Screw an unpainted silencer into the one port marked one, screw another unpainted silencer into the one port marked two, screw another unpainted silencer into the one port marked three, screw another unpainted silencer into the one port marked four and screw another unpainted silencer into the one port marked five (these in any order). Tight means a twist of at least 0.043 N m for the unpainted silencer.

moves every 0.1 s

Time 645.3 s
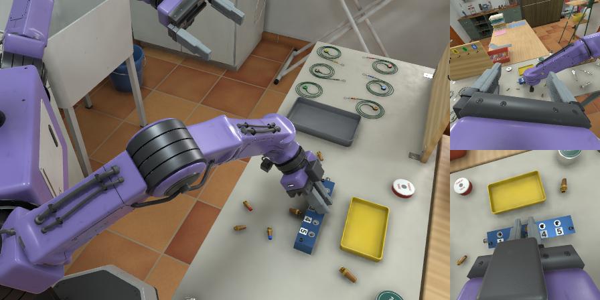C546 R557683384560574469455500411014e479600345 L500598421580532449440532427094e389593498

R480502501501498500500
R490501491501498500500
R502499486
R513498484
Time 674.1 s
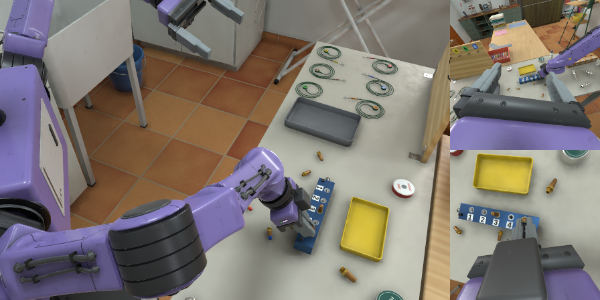C546 R547684368556583495492500400008e481596307 L500598422580532449440532427094e389594498

R500503500500502500500
R500502500500508500500
R500502500500516500500
R500502501500522500500
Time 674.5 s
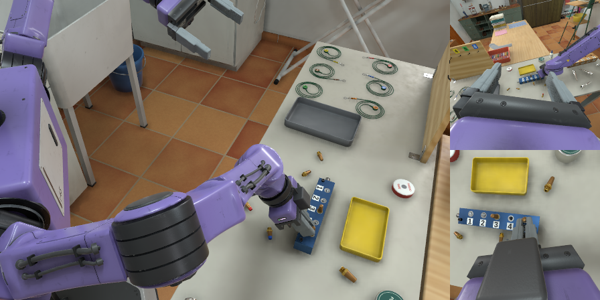C546 R547684369556582489481500402008e482596310 L500598422580532449440532427094e389594498

R500502501500525501500
R501502501501525501500
R501502501501525500500
R501502501500525500500
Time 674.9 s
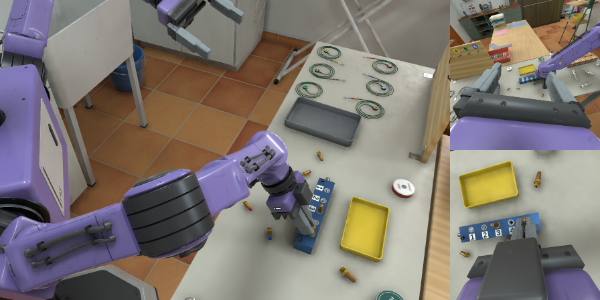C546 R547684369550582474454500411008e483597319 L500598422580532449440532427094e389594498

R501502500500525500500
R501500500500525500500
R501498500501524500500
R500497500501517500500
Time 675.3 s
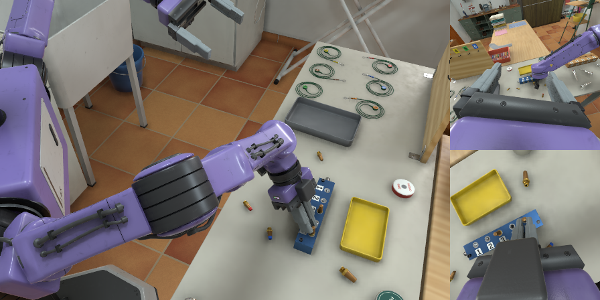C546 R547684370541583461431500428008e484600328 L500598423580532449440532426094e389594498

hold
hold
R500497499500501499497
hold
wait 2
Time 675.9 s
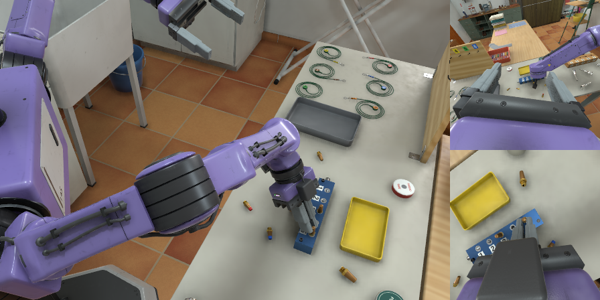C546 R547684370539583459427500431008e484601330 L501598422580532449440532427094e389594498

hold
R500497499499500500504
hold
hold
R499500500500500499500
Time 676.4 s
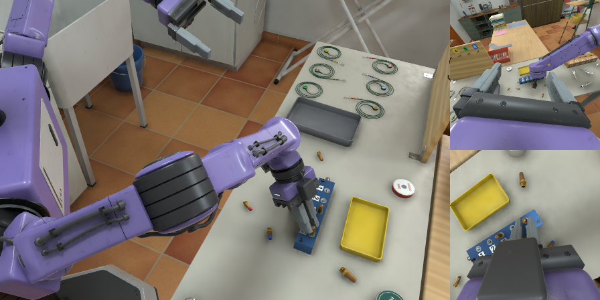C546 R547683369538583459427500431012e484600330 L500598422580532449440532427094e389594498

R499501499
R497502495
R499500491499500499500
R504499487496500497500
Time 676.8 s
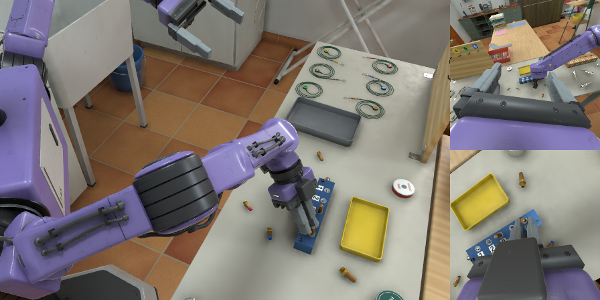C546 R547683369540582459428501431014e484600329 L500598423580532449440532426094e389594498

R509498483493499494500
R512499481492499493500
R514500485493500493500 L499499497
R515501494
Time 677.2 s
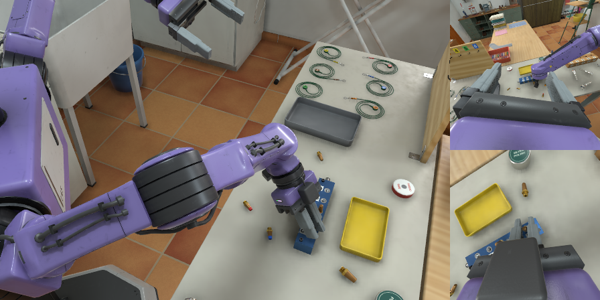C546 R551683365546576455429501430014e483600330 L500598423580532449440532426094e389594498

R510501504497500498500
R501499512
R492499517499498500500
R487500520 L500500502
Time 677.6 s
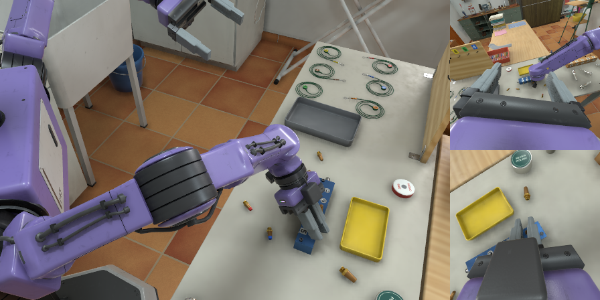C546 R552683366547574452429500430014e483601333 L500598422580532449440532427094e389594498

R485501516 L500500503
R483501506501498500500
R489500494
R498499485501499500500
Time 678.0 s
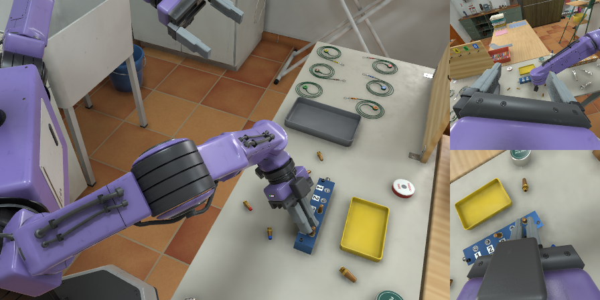C546 R547684369548574453430500428013e482599334 L500598423580532449440532426094e389594498

R507498481500499500500
R512500479500499500500 L499499497
R515502484 L499499497
R517502494 L499499496
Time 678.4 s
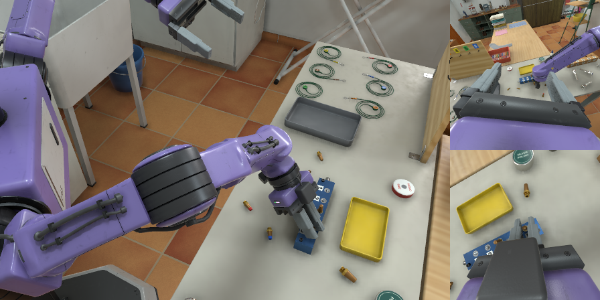C546 R551683366550574456432501426015e483599330 L500598423580532449440532426094e389594498

R512501505
R502499513
R492499518499499500500
R486500521500498500500
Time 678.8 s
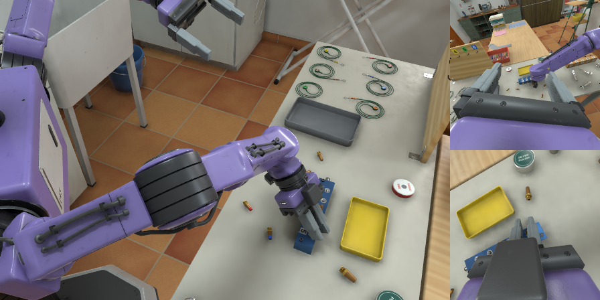C546 R552684366549574454431500427015e483601332 L500597421580532449440532427094e389594498

R483501517
R482501506501498500500
R488501494501498500500
R499499485
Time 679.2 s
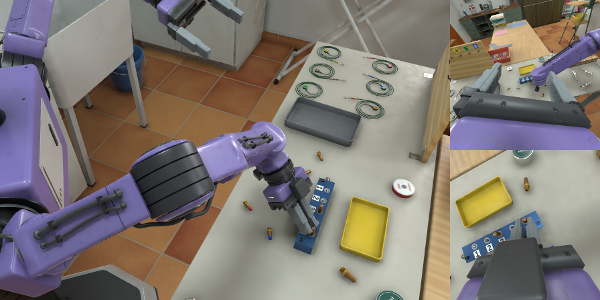C546 R547684369550574455433500426012e482599333 L500598423580532449440532426094e388594498

R508498482500499500500
R513500479500499500500
R515502484
R517502495
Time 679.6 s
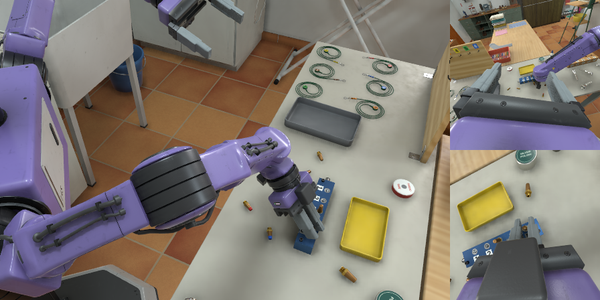C546 R551683366551574458435501424015e483598329 L500598423580532449440532426094e389594498

R511501505
R501499513499500500500
R491498517499499500500
R486500520500498500500
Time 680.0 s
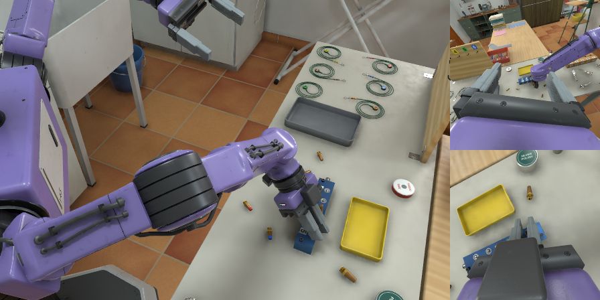C546 R552684366550574456434500425014e483600331 L501598421579532448440532427094e389594498

R483501516
R482501505
R489500493501498499500
R500499485
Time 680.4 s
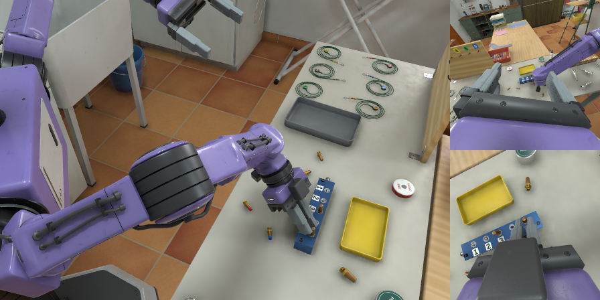C546 R547684369552574457436500423012e482598331 L500598423580532449440532426094e389594498

R509499482500499500500
R514500480500500500500
R514501483
R512502490
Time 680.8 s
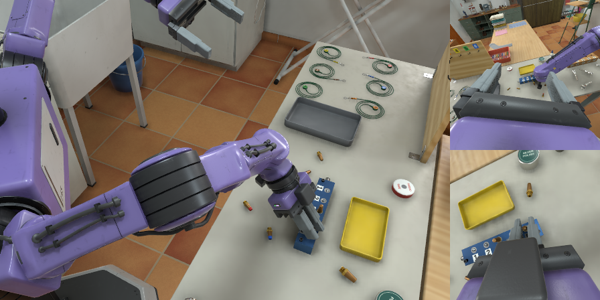C546 R551684366553574459438501422015e483598328 L500598423580532449440532426094e389594498

R508502496499501501500
hold
hold
hold
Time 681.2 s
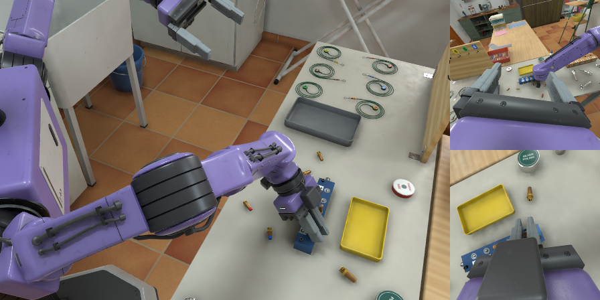C546 R553684364552575458437501422012e483599328 L500598422580532448440532427094e389594498

hold
R503500504
R505500509 L499500501
R501499513500499500500
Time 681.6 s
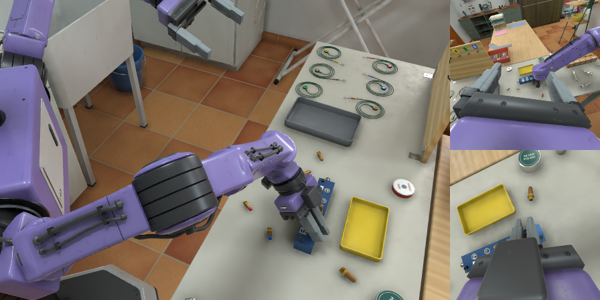C546 R554684365552574458437500422013e484600329 L500598422580532449440532427094e389594498

R493498515500498500500
R487499518500496500500
R484500519
R481501510501497500500
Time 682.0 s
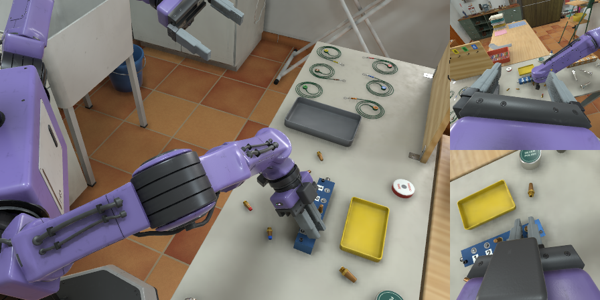C546 R550684368552574458439499421015e483599331 L500597421580532449440532427094e389594498

R484501498
R494499489501498499500
R505498483501498500500 L501500498
R513499481500498500500
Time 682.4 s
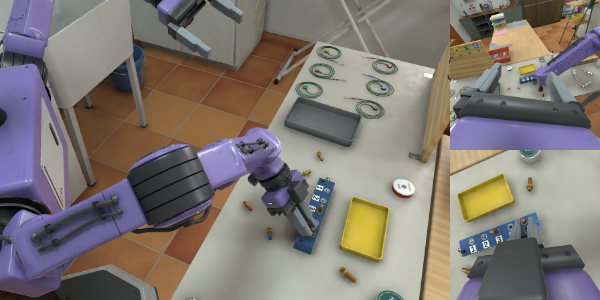C546 R548684368555574461442500419014e482597328 L500598423580532449440532426094e388594498

R516501482500498500500
R517502491
R515502502499500500507
R506501509
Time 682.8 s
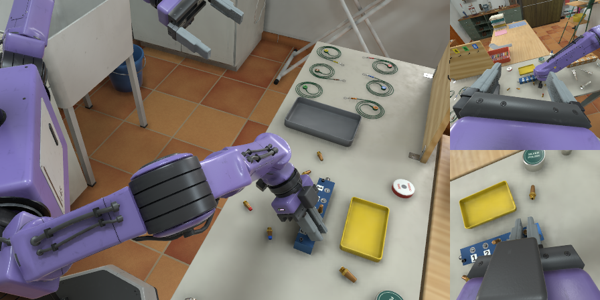C546 R553684365555574462443500418012e483599327 L500598422580532449440532427094e389594498

R496499515500498500500
R486499518500497500500
R484500517501496500503 L499500503
R491500509 L499500503
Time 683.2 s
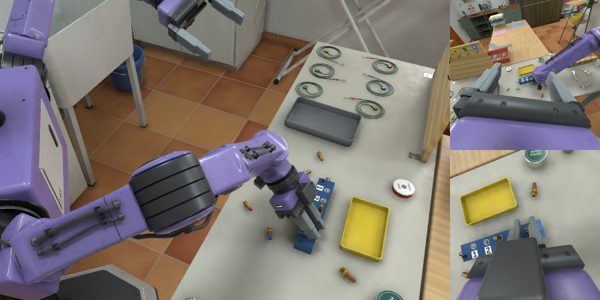C546 R551685368556574462444499417019e483599329 L500598422580532449440532427094e389594498

R499499497501498500500 L499500503
R504498492
R504498493
R502499495
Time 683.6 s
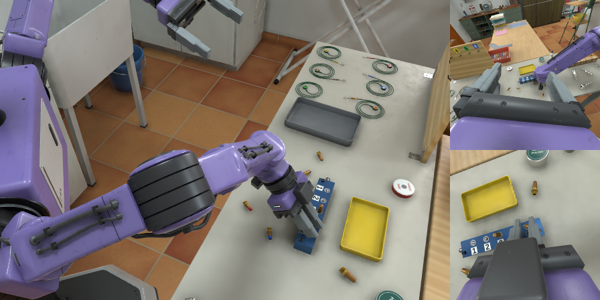C546 R550684368556574464446500416017e483598327 L500598423580532449440532426094e388594498

R501500497
hold
hold
R501501500500493500500
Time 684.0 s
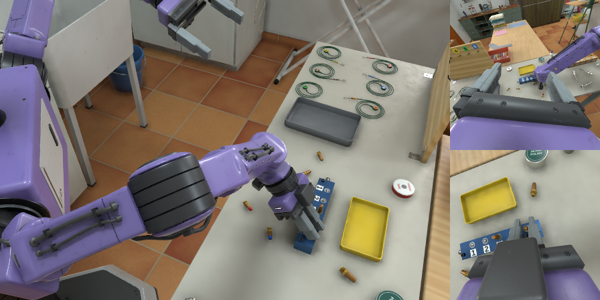C546 R551684367556574464446500416017e483598327 L500598422580532449440532427094e389594498

R501503500500487500500
R501503499500488500500 L500500500
hold
hold
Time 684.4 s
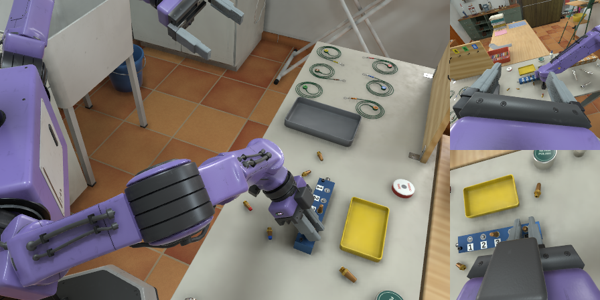C546 R551685367560574471456500410017e483597323 L500598422580532449440532427094e389594498

hold
hold
R500500500500500500483
hold
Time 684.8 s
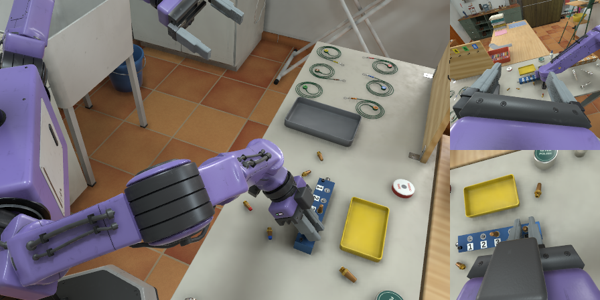C546 R551685367561574471457500410012e483597323 L500598422580532449440532427094e389594498

hold
hold
R499500499500504500500
R499500499500510500500
R498500498500515500500
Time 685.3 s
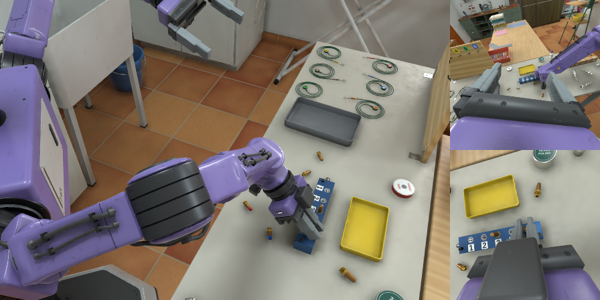C546 R551685367559574469453500412011e483597324 L500598422580532449440532427094e389594498

R498500498500519500500
R498500498500520500500
R499500497500520500500
R499500497500520500500
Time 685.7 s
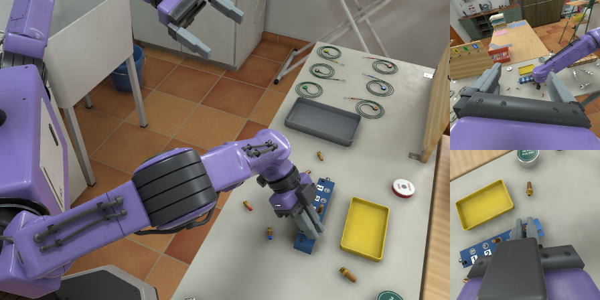C546 R551685367551574456435500424012e483600331 L500598423580532449440532427094e389594498

R499500497500520500500
R499500498500517500500
hold
R499500499500505499500
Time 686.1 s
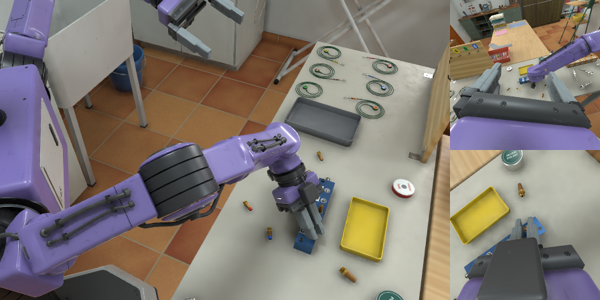C546 R550685366541574447421500438012e484603336 L500598422580532449440532427094e389594498

hold
hold
hold
R499500499500500500510
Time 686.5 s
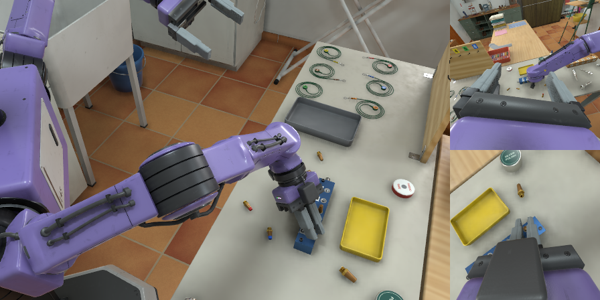C546 R550685366541574447420501440012e484603337 L500598422580532449440532427094e389594498

R499500499500500500505
R500500499
hold
R501499501
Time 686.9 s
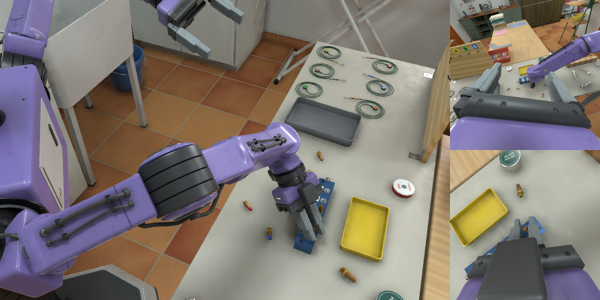C546 R550685366541574447420500440017e484603336 L500598422580532449440532427094e389594498

R499495502
R497490504501501499500
R495488507504506495500
R493489509508512489500
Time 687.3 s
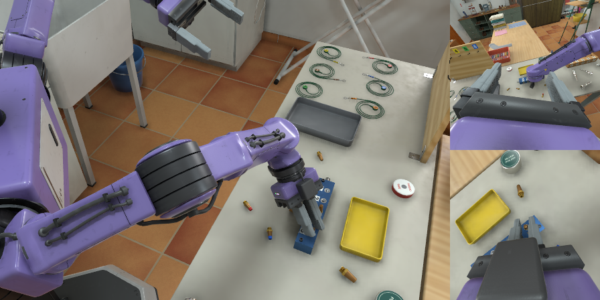C546 R549682367541574447418504443017e483602337 L500598422580532449440532427094e389594498

R493492512513520482500
R492495513517526476509
R492497514520529473500
R492499514521530471500
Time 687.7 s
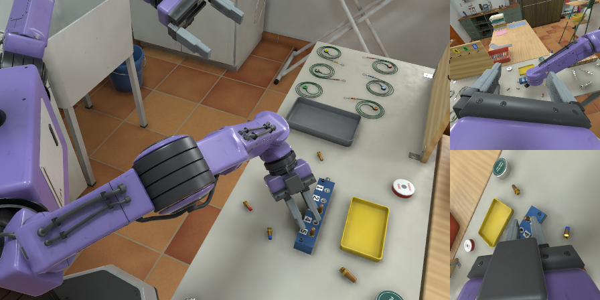C546 R547680372546572448411537472026e482601337 L500598422580532449440532427094e389594498

R492500514522530471500
R492500513523530472500
R493500513524529472500
R493500513525528472500
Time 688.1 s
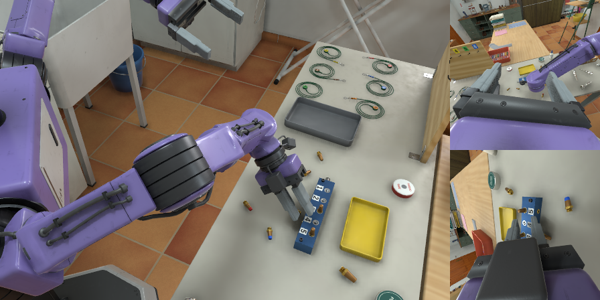C546 R544680376552569450427566515026e482601339 L500598422580532449440532427094e389594498

R493501513526528473500
R493502513527528473500
R493502513528528474500
R493503513529527474500
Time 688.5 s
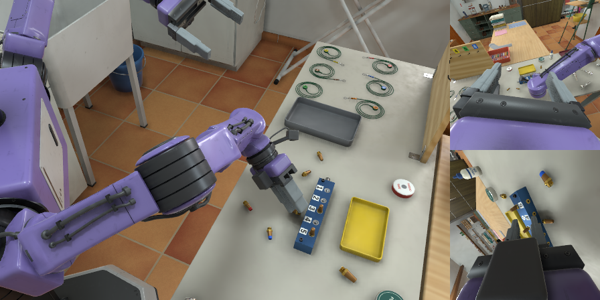C546 R542681381558567453462573556026e483603339 L500598422580532449440532427094e389594498

R494503513529527474500
R494503513530526475500
R494504512530526475500
R495505512531526476500
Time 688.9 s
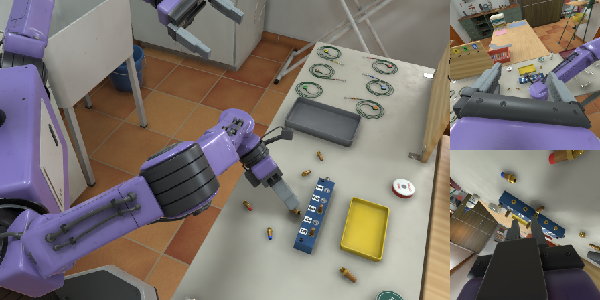C546 R540682385564564457503553584026e484605339 L500598422580532449440532427094e389594498

R496506511532525476500
R496507511532524477500
R497508509529521480500
R499509507525518484500
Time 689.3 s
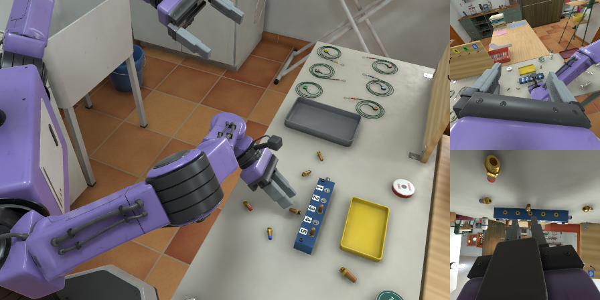C546 R539684389569561461537516591026e485609339 L500598422580532449440532427094e389594498

R501509504518512489500
R502509502511508493500
R502506501506504496500
hold
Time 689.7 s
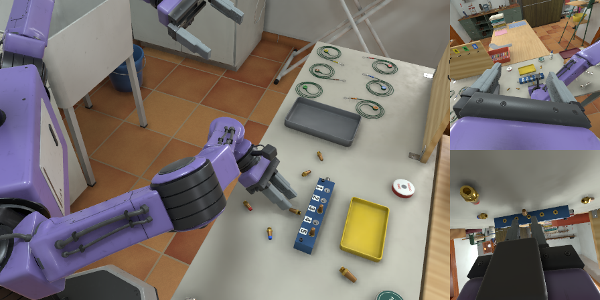C546 R539687390571560463547500588026e487613339 L500598422580532449440532427094e389594498

hold
hold
hold
R504504498500501501494
R507508496500502500500
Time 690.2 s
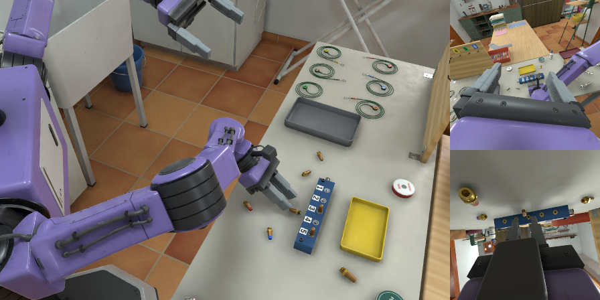C546 R540687390571560463547500588020e487613338 L500598422580532449440532427094e389594498

R509511495500502500500
R509512495500502500500
R506510496
R504507498
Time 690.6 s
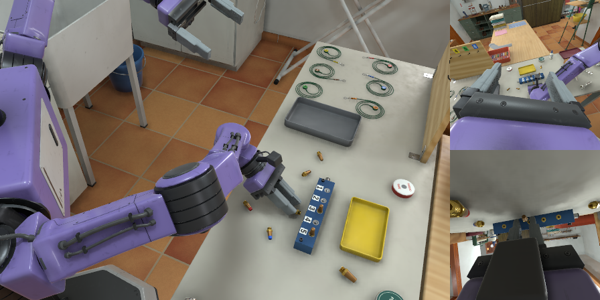C546 R543691388569560461549500587020e488616339 L500598422580532449440532427094e389594498

R502505499
hold
R500502500
hold
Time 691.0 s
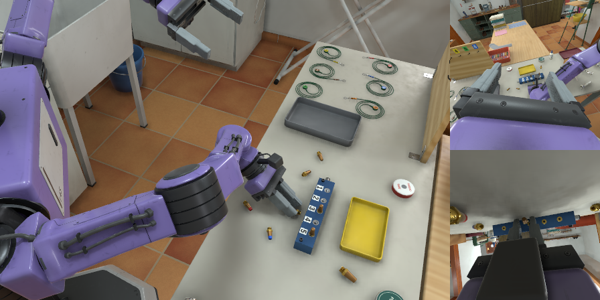C546 R543692388570560461549500587020e488617339 L500598422580532449440532427094e389594498

R500502500500500500493
hold
hold
R501502501500500500495
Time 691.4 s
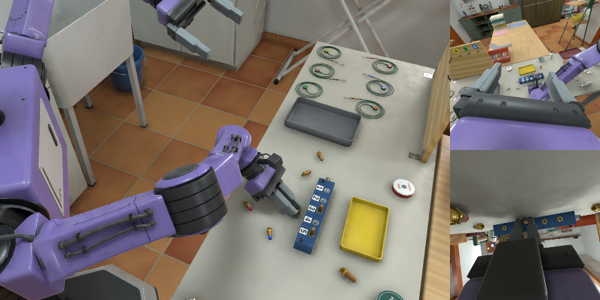C546 R543692388570560460550500587009e488617339 L500598422580532449440532427094e389594498

hold
R501502501500500500497
hold
R501502500500500501497
hold
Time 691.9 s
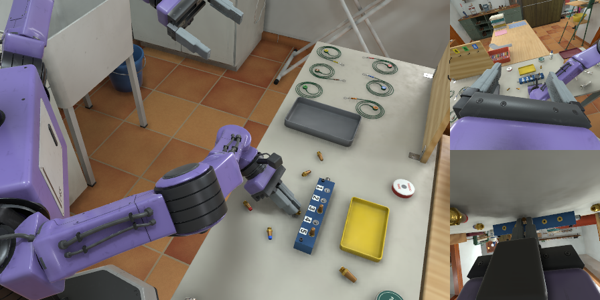C546 R543692388570560460550500587008e487617339 L500598422580532449440532427094e389594498

hold
hold
R500497500
R501491500499498501500
R501483499494492504500
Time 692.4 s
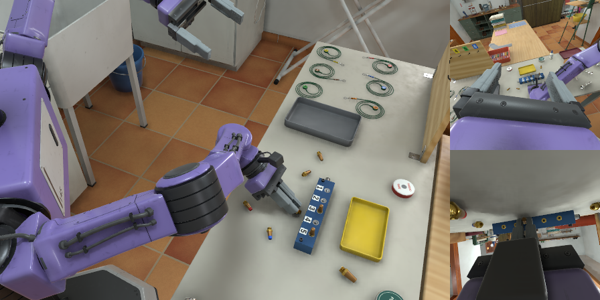C546 R543691388569560460549501587008e487616339 L500598422580532449440532427094e389594498

R501479498488485507500
R502479496481477511500
R503482495476471513500
R504486495473467514500
